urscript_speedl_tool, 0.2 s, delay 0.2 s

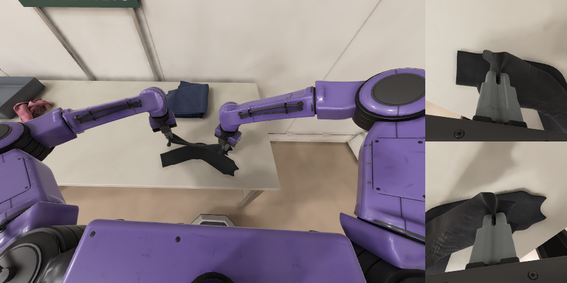R 60 559 333, 0 100 1, 81 1 -59, 3. L -199 538 381, 0 100 1, 94 0 33, 4. Base. Head 3 57. Camera 1485, 0 84 54, 100 0 0

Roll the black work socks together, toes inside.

speedl(in_tool([0.000, 0.000, 0.000, 0.00, 0.00, 0.00]), a=5) # right
rq_move(251) # right
speedl(in_tool([0.000, 0.000, 0.000, 0.00, 0.00, 0.00]), a=5) # left
rq_move(255) # left
set_base([0.000, 0.000, 0.00])
set_head([0.00, 0.00])
